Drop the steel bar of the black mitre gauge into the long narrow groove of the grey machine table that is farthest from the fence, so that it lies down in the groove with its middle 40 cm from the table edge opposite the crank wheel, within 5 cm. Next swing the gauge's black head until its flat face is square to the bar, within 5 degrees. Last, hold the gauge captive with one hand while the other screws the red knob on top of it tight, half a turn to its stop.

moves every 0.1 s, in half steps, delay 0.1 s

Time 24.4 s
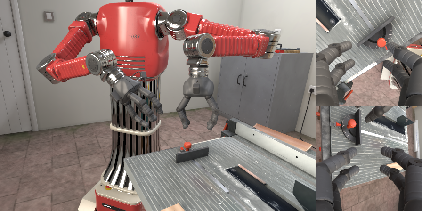C518 R494559403569565469530435430045t519469646i518530646m482530646r482470646e391536472 L534566406504598480404510526064t518540647i518460646m482462646r482538647e600501463

R484472510 L527460485453504503500
L520470489466502504500
L511482493480502503500r500501500
hold
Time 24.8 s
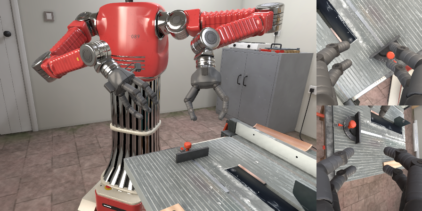C518 R492556404569565469530435430049t519467646i518532646m482533646r482467646e388536472 L538560403502589455404514525066t518541646i518459646m482460646r482540647e604482470

L502498500498500500500
hold
hold
hold
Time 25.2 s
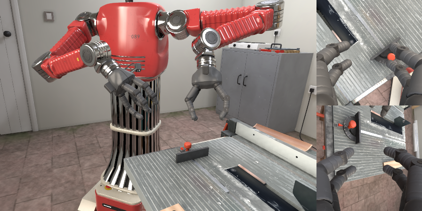C518 R492556404569565469530435430049t519467646i518532646m482533646r482467646e388536472 L539560403502589455404514525066t518541646i518459646m482460646r482541647e604482470

hold
hold
hold
hold
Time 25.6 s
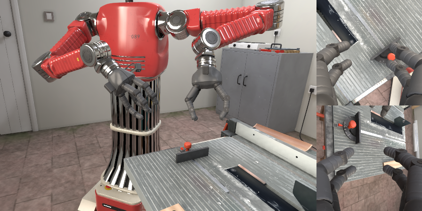C518 R492556404569565469530435430049t519467646i518532646m482533646r482467646e388536472 L539560403502589455404514525066t518541646i518459646m482460646r482541647e604482470

done
